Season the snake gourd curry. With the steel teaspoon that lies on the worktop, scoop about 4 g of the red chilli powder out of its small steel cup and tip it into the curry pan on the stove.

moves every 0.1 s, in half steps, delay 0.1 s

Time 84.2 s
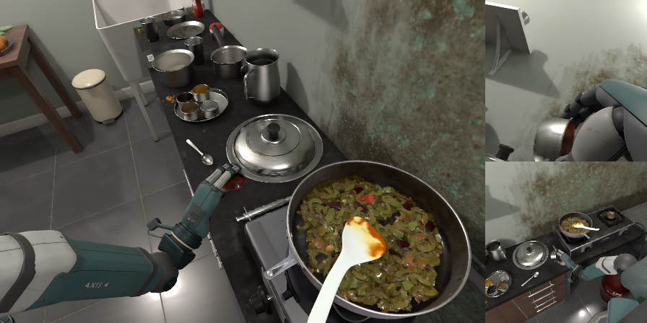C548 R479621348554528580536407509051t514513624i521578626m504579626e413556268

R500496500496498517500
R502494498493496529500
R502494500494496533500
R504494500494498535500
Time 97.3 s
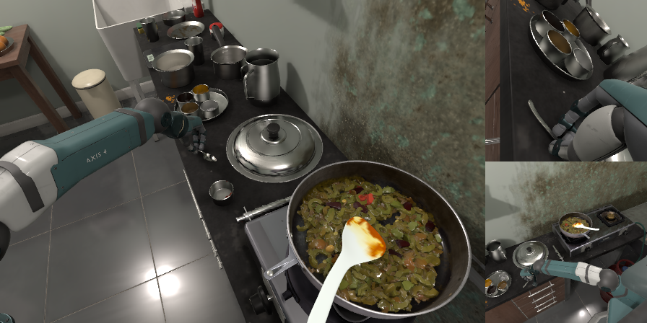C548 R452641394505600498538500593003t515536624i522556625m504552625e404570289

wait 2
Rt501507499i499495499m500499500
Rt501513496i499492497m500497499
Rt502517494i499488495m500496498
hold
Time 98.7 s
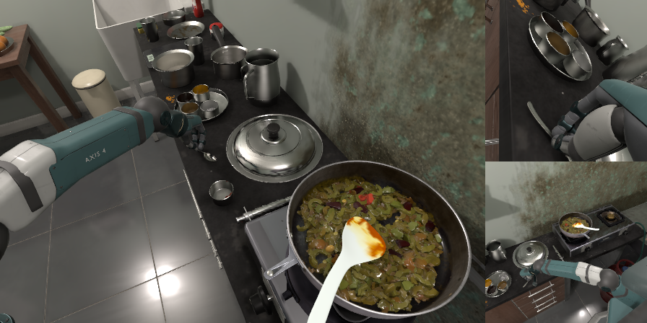C548 R452640394505600498538500593000t516543623i521552625m504549624e403570289

Rt500492501i500508501m500510501
Rt499483502i500514501m500514502
Rt499481502i500516501m500517501
Rt499483501
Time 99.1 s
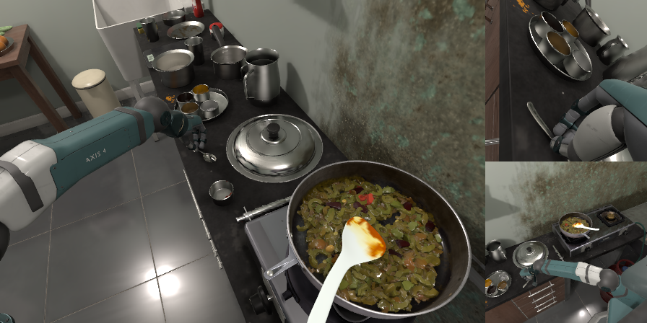C548 R452640394505600498538500593014t516533624i521562625m504561625e403570289

Rt500493500m500507500
Rt500498500
Rt500501500
hold
hold
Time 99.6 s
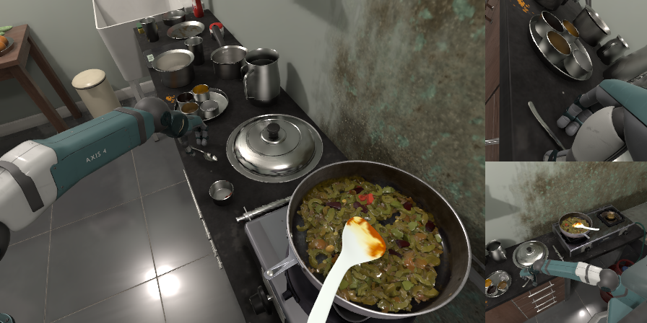C548 R452640394505600498538500593032t515523624i521570625m504570625e403570289

R508504503502502500500
R517508506
R513508505
R504502502
hold
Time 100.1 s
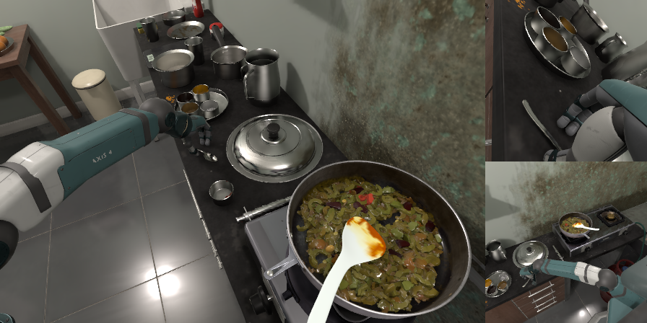C548 R454641395505600498539500592032t515523624i521570625m504570625e405572290

hold
R500498500t500505500i500496500m500495500
hold
R500498500i500496500m500495500
Rt500504500i500496500m500495500
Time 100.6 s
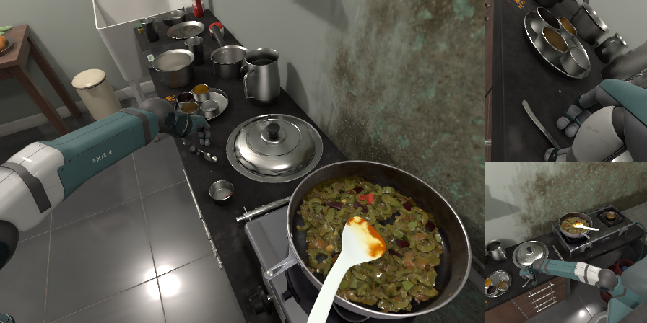C548 R454641395505600498539500592026t515526624i521567625m504567625e405572290

Rt500504500i500496500m500495500
Rt500504500i500495500m500495500
Rt500504500i500495500m500495500
Rt500504500i500495500m500495500
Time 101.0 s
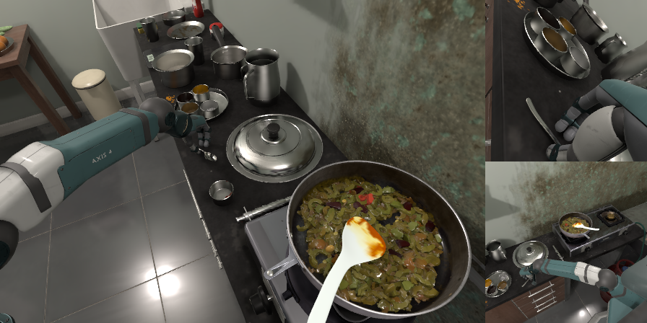C548 R454641395505600498539500592016t515531624i521562625m504561625e405572290

Rt500504500i500495500m500495500
Rt500504500i500495500m500495500
Rt500504500i500495500m500495500
Rt500501499i500498499m500500499
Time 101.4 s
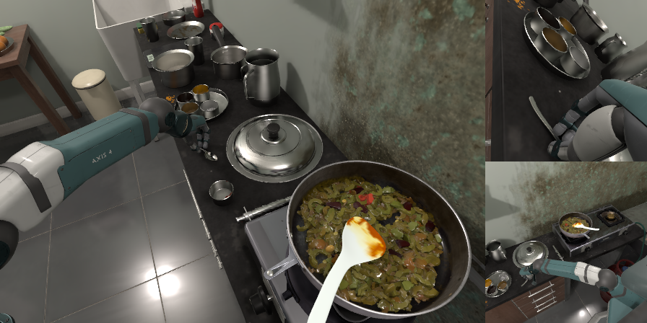C548 R454641395505600498539499592006t515535625i521557626m504554625e405572290

Rt500502499
Rm500502500
Rt500504499i500498499m500499500
Ri500498500
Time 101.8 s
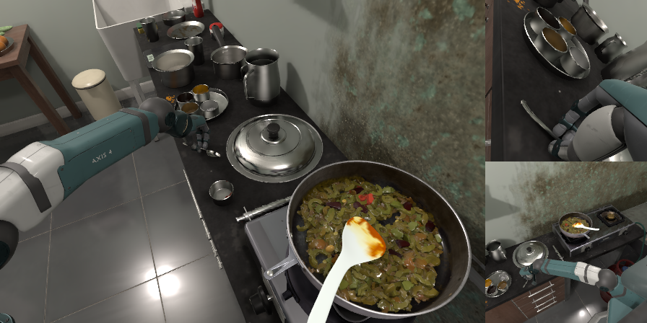C548 R454641395505600498539500592005t515535624i521556625m504555625e405572290

hold
Rm500499500
Ri500497499
hold
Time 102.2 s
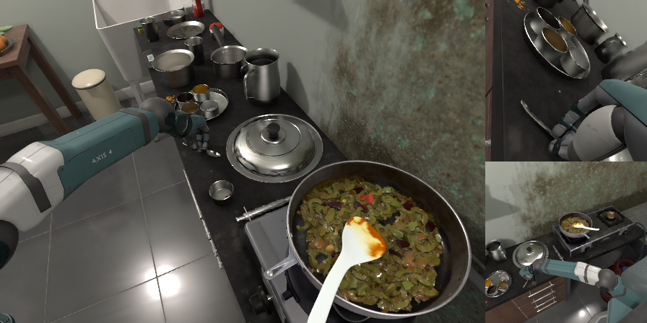C548 R454641395505600498539499592003t515536624i521556626m504554625e405572290

Rt500504499i500497499
Rt501509498i499494498m500497499
Rt502515495i499490496m500495498
Rt502516494i499489495m500494497
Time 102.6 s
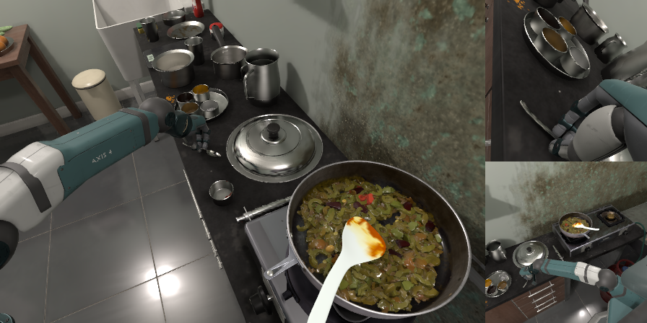C548 R454641395505600498539499592002t515537624i521555625m504553625e405572290

hold
Ri499490496
hold
hold
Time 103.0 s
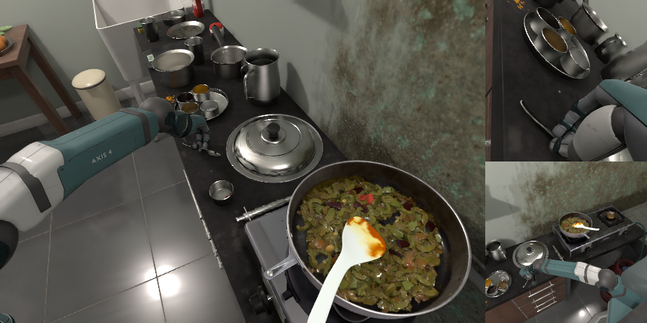C548 R454641395505600498539499592000t516538624i521554625m504553625e405572290

R500498500
R500494500
R500490500
R500488498t500512496i500490496m501495497
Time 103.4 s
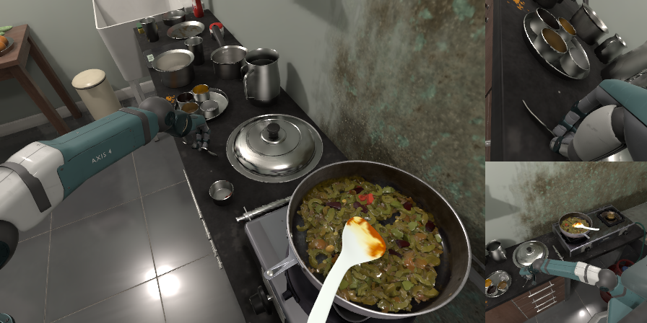C548 R454640395505600498539500592000t516540623i520553625m504552624e405572290

R500488498
R500492500
hold
R500498500
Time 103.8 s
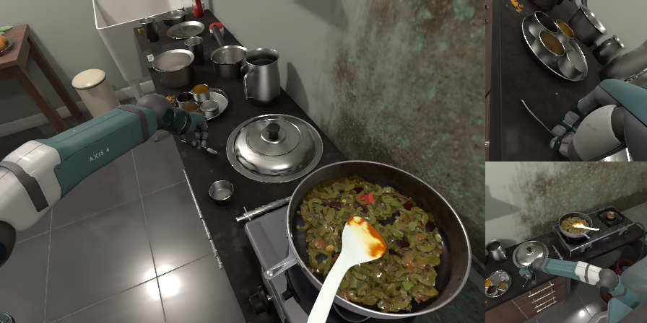C548 R454638395505600498539500592000t516540623i521553625m504552624e404572290

hold
hold
R500494500
R502486498500502502500
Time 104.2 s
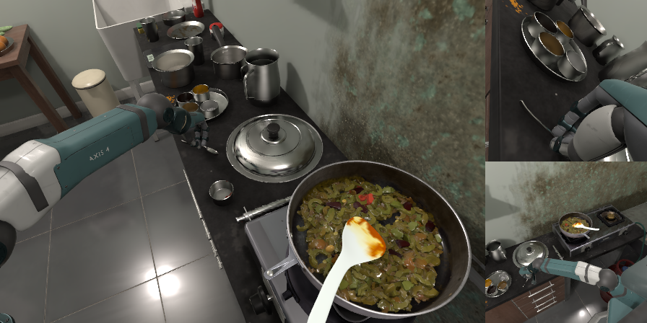C548 R454638395505600498539500592000t516539623i521552625m504552624e404572289

R503478494504508504500
R507474489509512505500
R510470485513518507500
R514470480515524510500
